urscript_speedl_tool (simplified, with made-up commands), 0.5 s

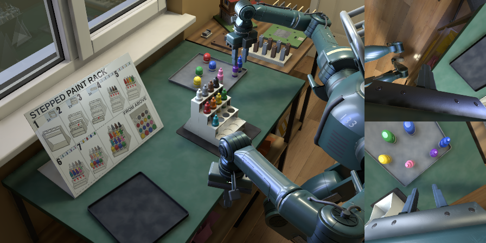R 219 865 1341, -1 100 -1, 87 1 49, 36. L 121 883 677, 0 100 0, -97 0 25, 0. Base. Camera 1766, 0 66 75, 100 0 0

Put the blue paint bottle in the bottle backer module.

right: speedl(in_tool([0.166, 0.137, 0.055, 0.01, 0.00, 0.48]), a=5)
right: rq_move(173)
left: speedl(in_tool([0.000, 0.000, 0.000, 0.00, 0.00, 0.00]), a=5)
left: rq_move(255)
set_base([0.000, 0.000, 0.000])
